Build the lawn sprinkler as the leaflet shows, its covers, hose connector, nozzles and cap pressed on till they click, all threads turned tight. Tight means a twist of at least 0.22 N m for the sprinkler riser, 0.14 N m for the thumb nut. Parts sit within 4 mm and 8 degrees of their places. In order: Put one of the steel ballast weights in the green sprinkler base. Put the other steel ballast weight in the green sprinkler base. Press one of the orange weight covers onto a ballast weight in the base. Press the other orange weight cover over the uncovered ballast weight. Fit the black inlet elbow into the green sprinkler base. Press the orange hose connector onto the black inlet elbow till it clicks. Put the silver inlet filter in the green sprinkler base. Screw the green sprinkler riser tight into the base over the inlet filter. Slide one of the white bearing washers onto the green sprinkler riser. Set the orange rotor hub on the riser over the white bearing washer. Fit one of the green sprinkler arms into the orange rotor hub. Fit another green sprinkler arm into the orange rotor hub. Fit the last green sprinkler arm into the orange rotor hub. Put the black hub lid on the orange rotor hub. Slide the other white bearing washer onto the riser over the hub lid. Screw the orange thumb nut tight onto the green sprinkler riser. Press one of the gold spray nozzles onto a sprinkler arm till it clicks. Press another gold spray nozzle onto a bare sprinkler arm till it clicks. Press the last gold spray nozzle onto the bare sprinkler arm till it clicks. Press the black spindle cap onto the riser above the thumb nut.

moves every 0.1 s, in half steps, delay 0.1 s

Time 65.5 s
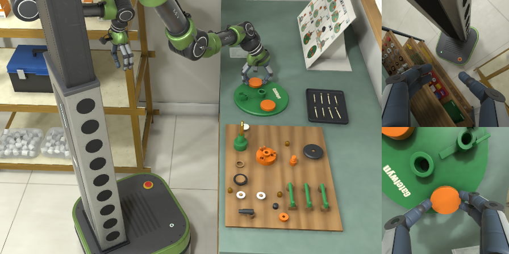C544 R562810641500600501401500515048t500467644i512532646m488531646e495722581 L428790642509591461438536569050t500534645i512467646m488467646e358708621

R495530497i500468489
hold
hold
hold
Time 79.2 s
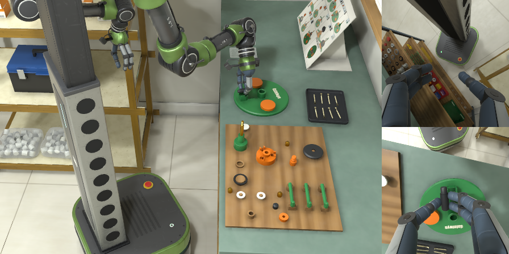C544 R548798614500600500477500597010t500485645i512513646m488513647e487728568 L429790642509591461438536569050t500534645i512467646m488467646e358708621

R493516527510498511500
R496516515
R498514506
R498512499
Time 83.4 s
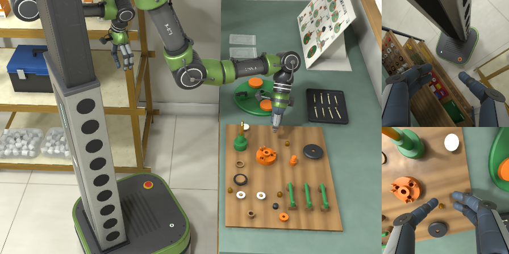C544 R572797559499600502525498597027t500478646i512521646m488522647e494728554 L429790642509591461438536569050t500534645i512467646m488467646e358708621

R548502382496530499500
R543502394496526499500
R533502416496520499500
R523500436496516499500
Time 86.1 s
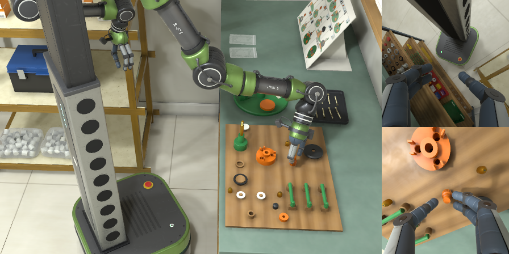C544 R584805532500600499548501588027t500478646i512521646m488522647e510722547 L429790642509592461438536569050t500534645i512467646m488467646e358708621

hold
hold
hold
Rt500505500i500496500m500495500
Rm500494500
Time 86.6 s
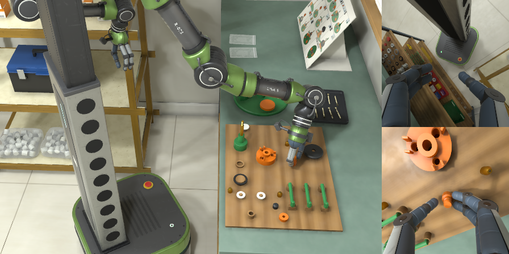C544 R583808531500600499548501588027t500478646i512521646m488522647e511722547 L429790642509592461438536569050t500534645i512467646m488467646e358708621

R499500502502500501500t500505500i500496500m500494500
Rt500505500i500495500m500494500
Rt500505500m500494500
R498498499t500505500i500495500m500494500
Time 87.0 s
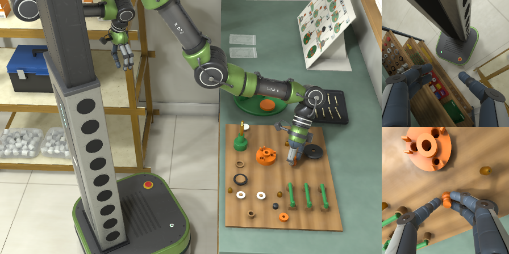C544 R584808532500600500548500588015t500484646i512517646m488515647e511722547 L429790642509592461438536569050t500534645i512467646m488467646e358708621

Rt500505500i500495500m500494500
Rt500501500i500495500m500499499
Rt500502499i500499500m500496499
Rt500506497i500497498m500493497
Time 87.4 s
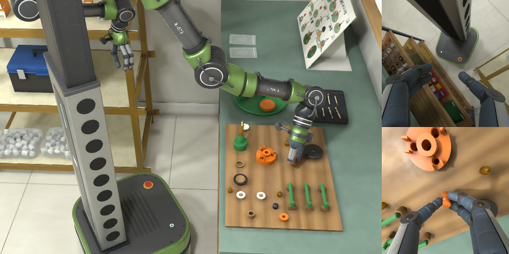C544 R584808532500600500548500588008t500487646i512513647m488512648e511722547 L429790642509592461438536569050t500534645i512467646m488467646e358708621

Rt500511495i500494497m500491496
Rt500512495i500492496m500489495
Rt500510496
Ri500491496
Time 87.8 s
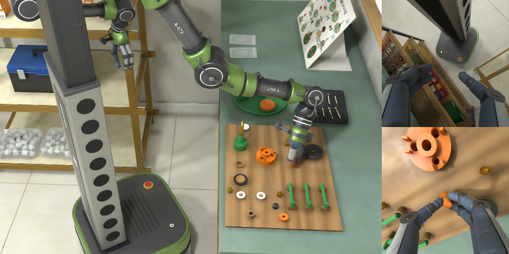C544 R584808532500600500548500588006t500489645i512513647m488512647e511722547 L429790642509592461438536569050t500534645i512467646m488467646e358708621

Rm500488495
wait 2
R498488501
R498474501
R498460499
R497454503498498499500
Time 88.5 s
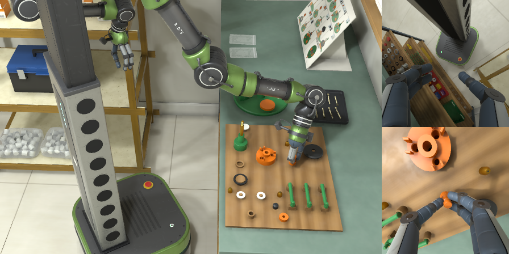C544 R584806532500600500548500588006t500489645i512513647m488512647e511722547 L429790642509592461438536569050t500534645i512467646m488467646e358708621

R491460518493484504500
R484470537485468510500
R476478560475448516500
R468480572467434522500
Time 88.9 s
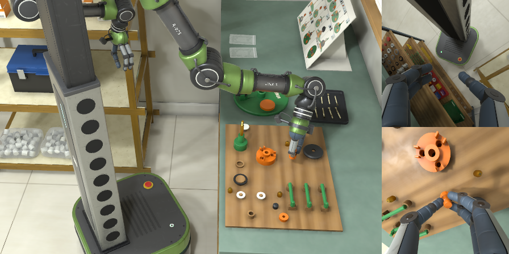C544 R583800534498600497541504591006t500489645i512513647m488512647e508724548 L429790642509592461438536569050t500534645i512467646m488467646e358708621

R463476577462426525500
R460472572458424526500
R458472563456424525500
R458470555453424527500
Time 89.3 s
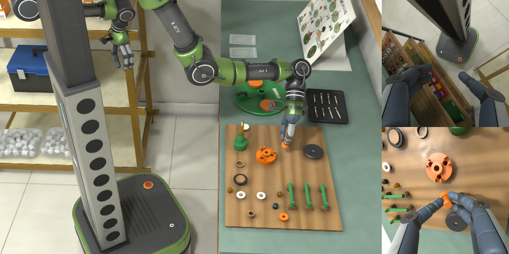C544 R577796545490596475502526597006t500489645i512513647m488512647e502726556 L429790642509592461438536569050t500534645i512467646m488467646e358708621

R458472549451424526500
R461474545451426526500
R461478543451426528500
R459484545453426529500
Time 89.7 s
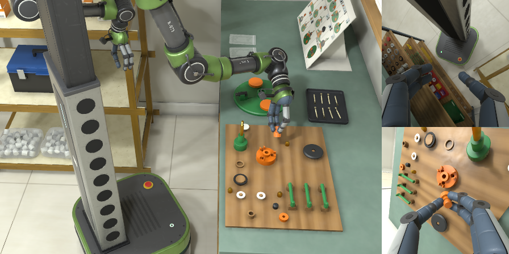C544 R571791553494584446458547577006t500489645i512513647m488512647e493728560 L429790642509592461438536569050t500534645i512467646m488467646e358708621

R458490549454424531500
R454496556454424531500
R450500563456424534500t500508497i500490496
R445504572456426534500 L502500499t500497500i500503500m500503500
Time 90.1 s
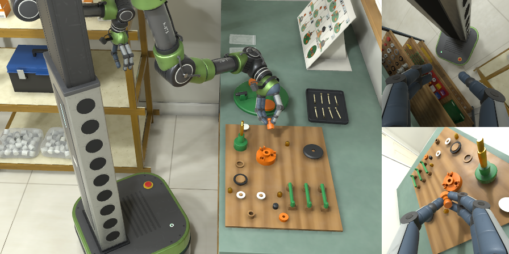C544 R565789561509567426423552537006t500489645i512513647m488512647e483731559 L429790642509591461438536569050t500534645i512467646m488467646e358708621

R440504577454426533500 L527504499494506498500t500492498i500505499m500505499
R434504582452426531500 L558506499488512497500t500497500i500502500m500502500
R433502581449426528500 L599508502481524495500t500491498i500507499m500507499
R433504579448428523500 L626506503475532493500t500502501i500499501m500499501
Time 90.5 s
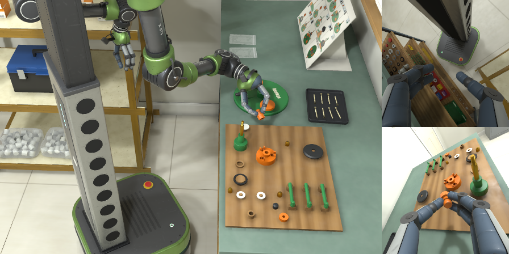C544 R556789573532549419409540488006t500489645i512513647m488512647e474732555 L432790642509590458440538570042t500529645i512471646m488471646e360711623

R437504572445428518500 L643502507473540491500i500499501m500499501
R443504567445428512500 L649498509474546489500
R450506563442426507500 L651492510477552486500
R457512561444426501500 L651490510478558482500
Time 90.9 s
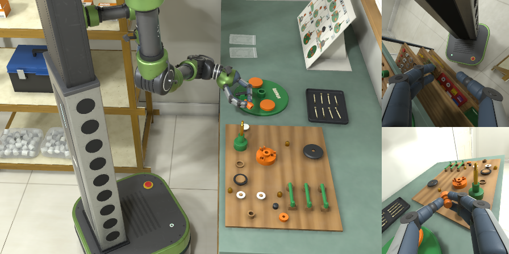C544 R546789586560530426420518442006t500489645i512513647m488512647e468733549 L453791643503583445456551574043t500530645i512471647m488471647e379724631

R462520562447424498500 L649486509481562478500
R466530565449422497500 L649486509482566476500
R463542569451420497500 L648486505484570473500
R458550572455420498500 L649488499484572469500
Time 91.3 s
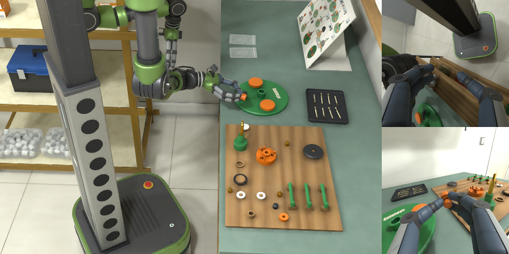C544 R540791598587510452452495412006t500489645i512513647m488512647e466733542 L478789644490577436489563577043t500531646i512471647m488471647e403732641

R451558568458424501500 L648492488487572465500
R448558563462432502500 L646494479489568464500
R452552549470444504500 L643496468497562464500
R460540535478458504500 L641500461507556465500
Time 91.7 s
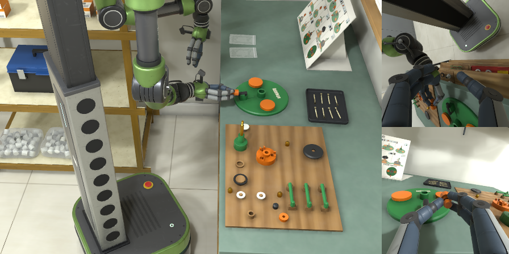C544 R533799610600502492493471405006t500489645i512513647m488512647e466732538 L503788643477574437531567567043t500531646i512471647m488471647e426732647

R474526520 L639506459522548464500
L639510461536542466500
R496504501498496501500 L640514463547538465500
L640516465554538463500
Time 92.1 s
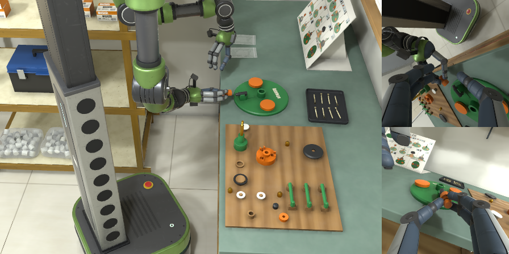C544 R528805616599503510511462408006t500489645i512513647m488512647e466732536 L526789638474583451562553558043t500531646i512471647m488471647e443729647

R499498498500500500500t500507498i500489495 L638516463555544459500
L634518457551550458500
R498498499 L621520450541554461500
Ri500493497m500492496 L604526445532554467500
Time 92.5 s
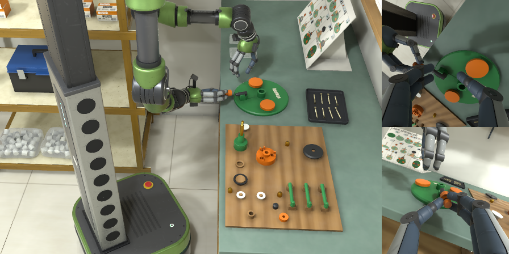C544 R528805615599504511511462408004t500489645i512511646m488510647e465732536 L550792633485597483583522551043t500531646i512471647m488471647e458723641

Rm500493497 L576526448519546476500
Ri500494498 L551524458511536482500
Rm500494498 L525516476503522488500
hold
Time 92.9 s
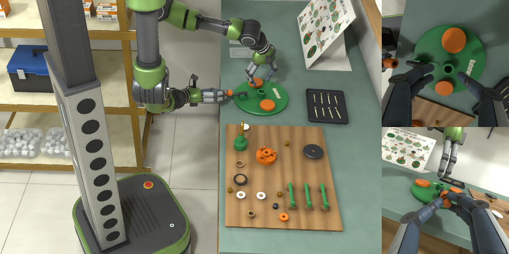C544 R528805615599504511511462408004t500488646i512510645m488509646e465732536 L565796625497600500596503527043t500531646i512471647m488471647e467718635

L501502498
hold
hold
hold
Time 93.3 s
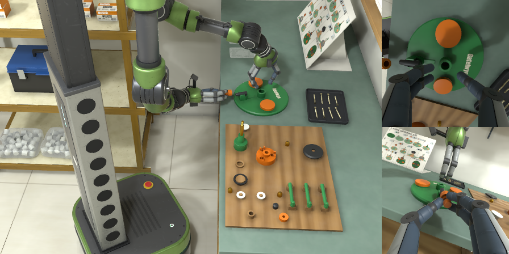C544 R528805615599504511511462408004t500488646i512510646m488509647e465732536 L567798623500600500597500523043t500531646i512471647m488471647e468717635

hold
hold
L496498501
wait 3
L498498501
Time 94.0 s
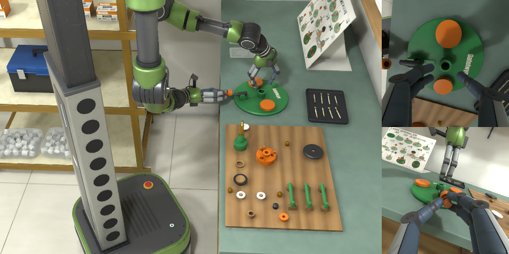C544 R528805615599504511511462408004t500488646i512510646m488509647e465732536 L567798623500600500597500523043t500531646i512471647m488471647e468717635

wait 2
L498512501
L498528501
L498540501
L498542501
L498538501
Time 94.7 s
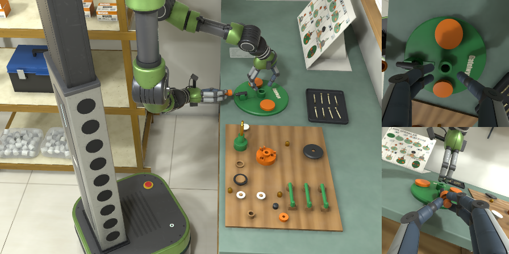C544 R528805615599504511511462408004t500488646i512510646m488509647e465732536 L566801623500600500597500523043t500531646i512471647m488471647e469716635

L498534501502500501500t500496500i500505500m500505500
L500524500t500495500
L498518499t500495500i500506500m500506500
L498510499t500495500i500506500m500506500
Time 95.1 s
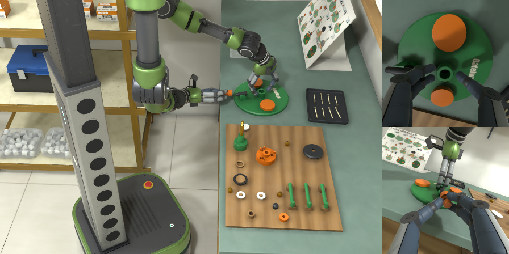C544 R528805615599504511511462408004t500488646i512510646m488509647e465732536 L567807624500600501597500523037t500528646i512474647m488474647e473713634

Lt500495500i500505500m500505500
Lt500495500i500506500m500506500
Lt500499500i500501500m500502500
Lt500490496i500508497m500508497
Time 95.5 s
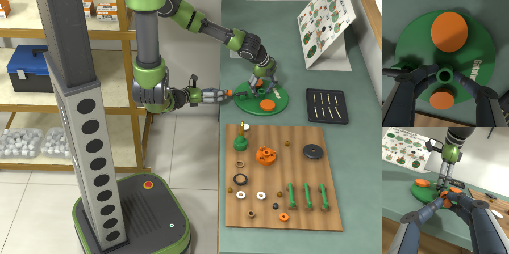C544 R528805615599504511511462408004t500488646i512510646m488509647e465732536 L567809623500600501597500523028t500524646i512479647m488479647e475712634

Lt500480492i500515494m500516494
R500502500 Lt500473488i500520492m500521492
R504508501499502502500 Lm500520492
R510514503499504504500 Li500520493m500521492
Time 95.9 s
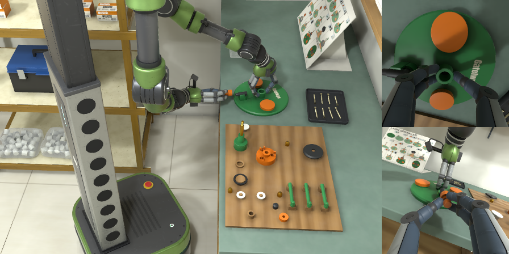C544 R528805615599504511511462408004t500488646i512510646m488509647e465732536 L567809624500600501597500523025t500522645i512480646m488480647e475712634

R511518505498506506500
R513514506 Lt500477491i500518494m500519493
R514510504 Lt500483494i500513496m500515495
R514504504
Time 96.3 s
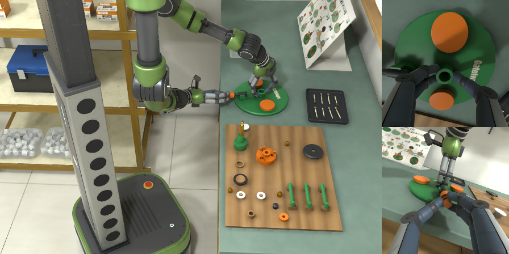C544 R530808616599506508510461408004t500488646i512510646m488509647e466733539 L567809624499600501597500523025t500522645i512481646m488480647e475712634

R514500504
R512498503 Li500514495
R510498503
R506498502
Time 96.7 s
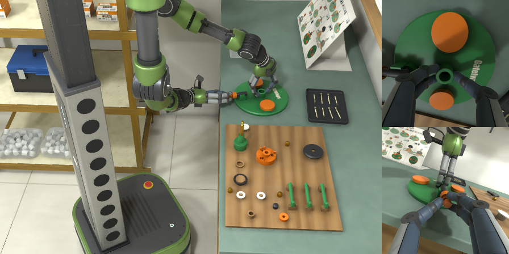C544 R533808616599507508510461408004t500488646i512510646m488509647e466733541 L567809624500600501597500523025t500522645i512481646m488480647e475712634

hold
Rt500509496m500494498
Rt500510496i500493497 Lt500479492i500515495m500517494
Lt500477490i500517493m500519492
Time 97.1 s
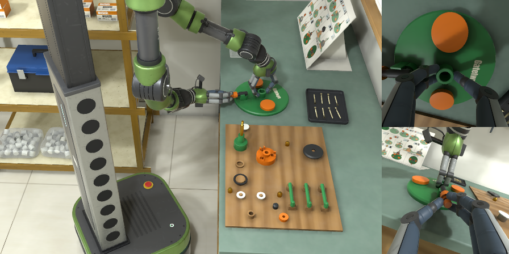C544 R533808616599507508510461408004t500489645i512511646m488509647e466733541 L567809624500600501597500523025t500522645i512481646m488480647e475712634

Ri500492497m500493497 Lt500474489i500519493m500521492
R501500502
R507500504 Li500519493
R517498505
R523498506
